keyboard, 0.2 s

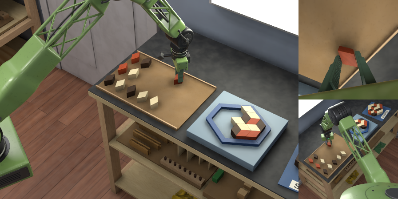R 75 1457 1594, 0 100 0, -21 0 98, 36. Base. Camera 1485, -3 70 71, 100 4 0

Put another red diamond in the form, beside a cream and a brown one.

> r1 x12
